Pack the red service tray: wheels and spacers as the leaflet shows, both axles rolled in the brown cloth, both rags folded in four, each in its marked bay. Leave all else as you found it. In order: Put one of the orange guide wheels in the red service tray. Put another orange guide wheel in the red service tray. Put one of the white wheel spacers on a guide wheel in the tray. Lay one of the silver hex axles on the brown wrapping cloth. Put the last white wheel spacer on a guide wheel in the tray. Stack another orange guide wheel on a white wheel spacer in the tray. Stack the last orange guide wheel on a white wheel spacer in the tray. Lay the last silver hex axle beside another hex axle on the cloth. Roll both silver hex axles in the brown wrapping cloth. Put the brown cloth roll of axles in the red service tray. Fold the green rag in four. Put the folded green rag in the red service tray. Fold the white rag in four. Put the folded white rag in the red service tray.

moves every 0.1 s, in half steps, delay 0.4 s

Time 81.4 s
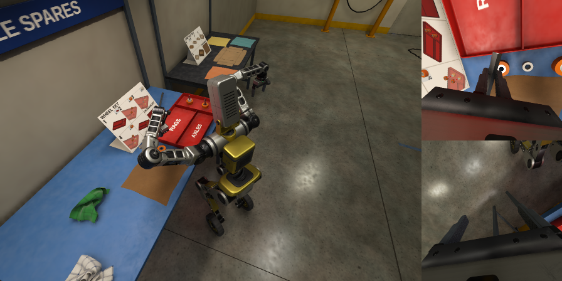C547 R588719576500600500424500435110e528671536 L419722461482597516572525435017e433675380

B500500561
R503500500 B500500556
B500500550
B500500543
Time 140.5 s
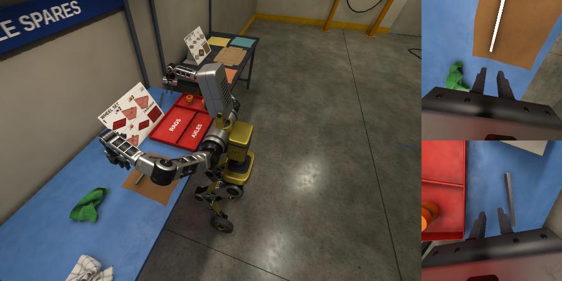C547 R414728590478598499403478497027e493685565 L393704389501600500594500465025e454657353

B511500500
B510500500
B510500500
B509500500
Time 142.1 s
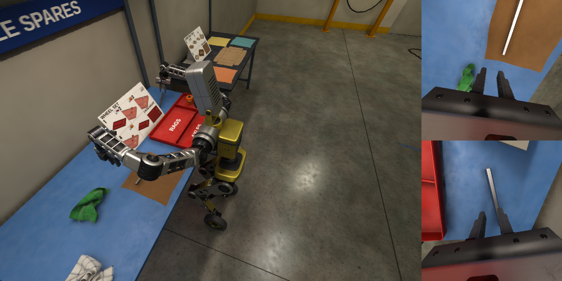C547 R401728595478598499403478497027e480685570 L379704395501600500594500465025e441657358

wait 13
R494512495
R489524489
R482536483
R478544481
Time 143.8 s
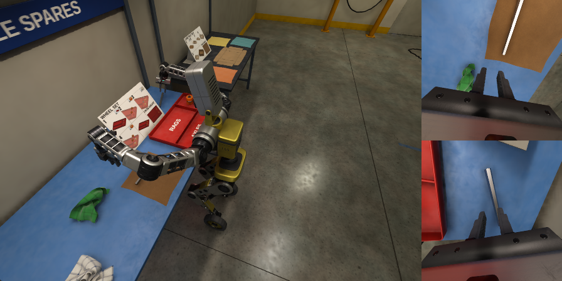C547 R401728595478598499403478497027e480685570 L379704395501600500594500465025e441657358

R479550483
R483550488
R489542496
R492530499
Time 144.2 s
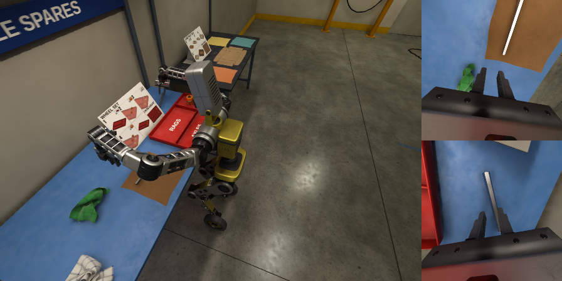C547 R398734592478598499403478497027e478687569 L379704395501600500594500465025e441657358

R496514501
hold
hold
hold
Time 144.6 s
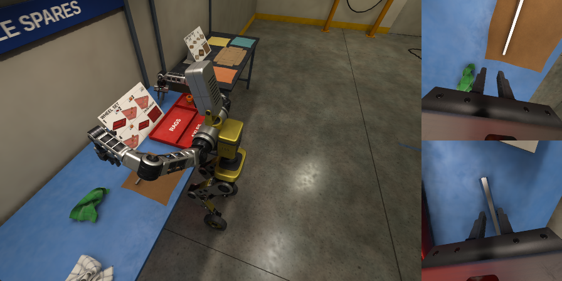C547 R395744590478598499403478497027e475692568 L379704395501600500594500465025e441657358

R500500500
R502504499502498499500
R502510499
R499512498
R499512498
R497510500
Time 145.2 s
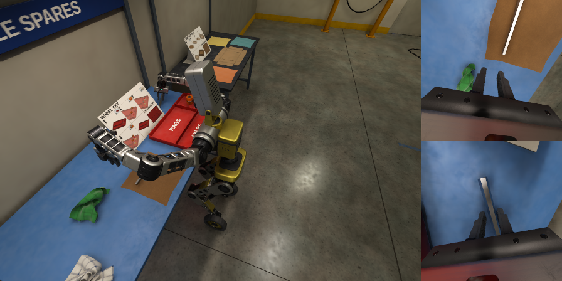C547 R394745590478598499403478497027e475693568 L379704395501600500594500465025e441657358

R498512501
R497512500
R497512500
R497510500
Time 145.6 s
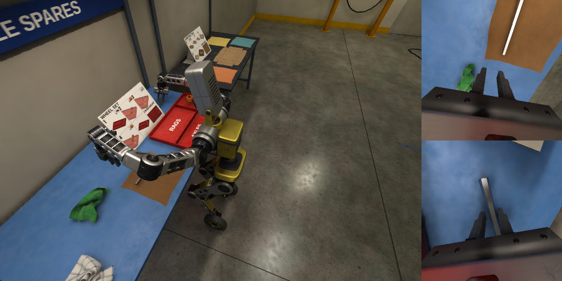C547 R394747589478598500402478496027e475694568 L379704395501600500594500465025e441657358

R497510500
R497510500
R497512500
R500502500
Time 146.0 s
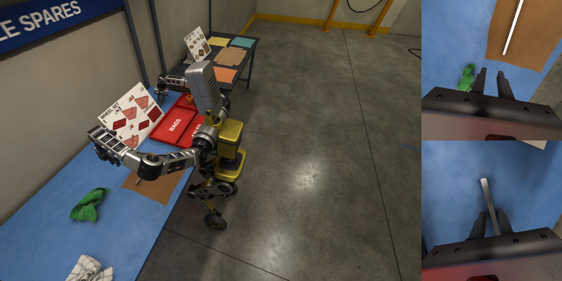C547 R394750590478598500402478496027e474695567 L379704395501600500594500465025e441657358

hold
hold
hold
hold
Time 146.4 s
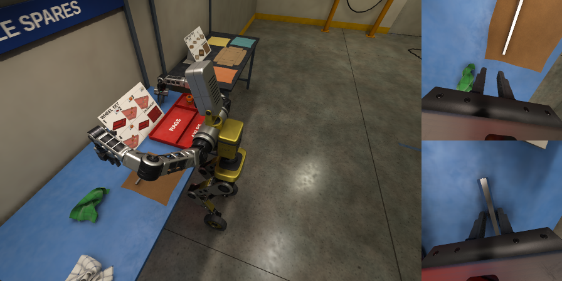C547 R393750590478598500402478496027e473696567 L379704394501600500594500465025e441657358

hold
R500502500500500500474
hold
hold
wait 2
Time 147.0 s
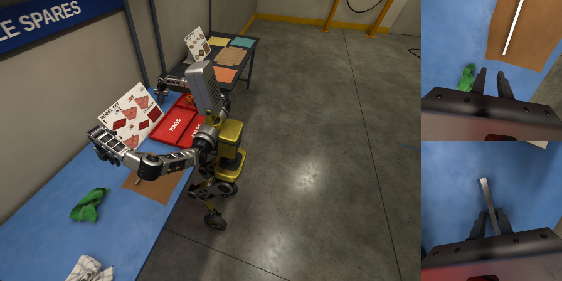C547 R393750590478598500402478496027e474696567 L379704394501600500594500465025e441657358

hold
R503484498
R509466495
R518442494
R526432488
R534432482
R542440475
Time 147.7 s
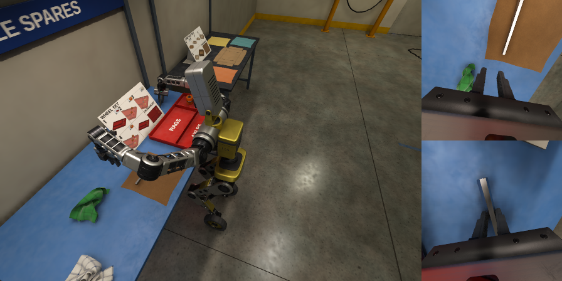C547 R394750589479598499402479495019e474695567 L379704395501600500594499465025e441657358

R546446472
R548450468
R546458462
R539464455500502500500
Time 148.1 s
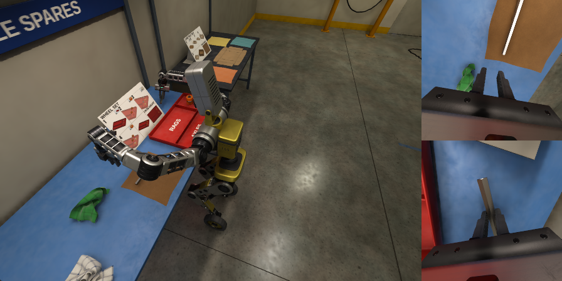C547 R399737587479598500402479496017e481689572 L379704395501600500594499465025e441657358

R527474444500508500500
R517484434498512501500
R512492427498512501500
R509494427500512500500
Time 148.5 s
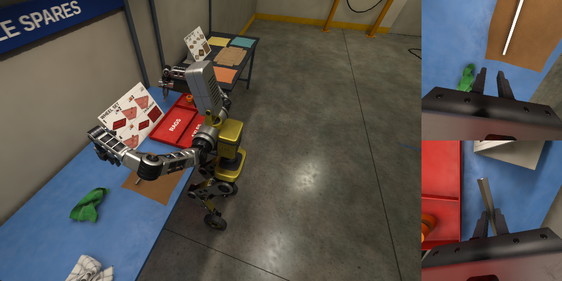C547 R410727580478598500402478496017e492685577 L379704395501600500594499465025e441657358

R508494425501512502500e494486495
R510494424501512502500e492484493
R511494426500512500500e485486491
R509496427500512500500e481486489
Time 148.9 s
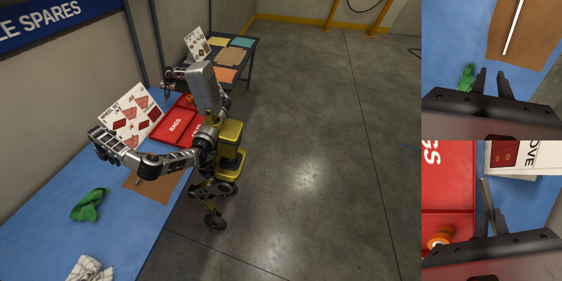C547 R414723566478598501403478504017e496684578 L379704395501600500594499465025e441657358

R508494425500512503500
R511494426501512502500
R511494426500512500500
R508496425500512500500
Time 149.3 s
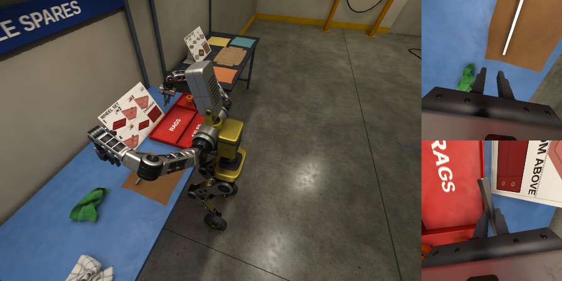C547 R417723550478597503403478513017e494681576 L379704395501600500594499465025e441657358

R508496425501512502500
R511494426501512502500
R511494426498514501500
R511494429498512501500e466474466
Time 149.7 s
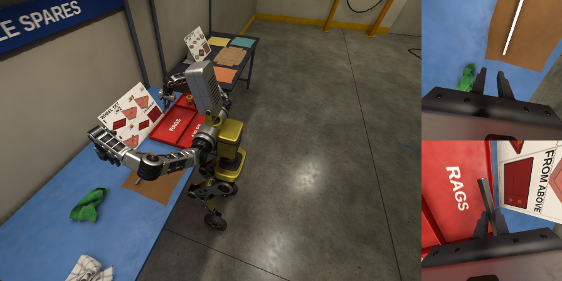C547 R419722534477597505405477522017e489678573 L379704395501600500594499465025e441657358

R509496443501508502500
R505496461501506502500
R501498482500504500500
hold
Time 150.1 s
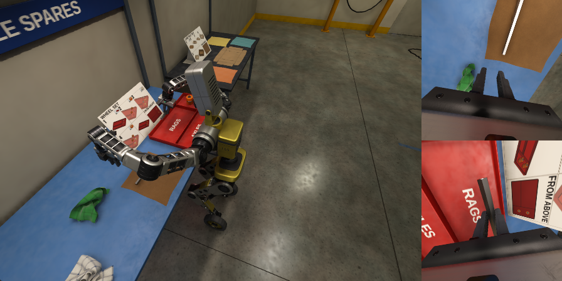C547 R421721517477597508408476532017e481675567 L379704395501600500594499465025e441657358

hold
hold
B497500507
B491500519
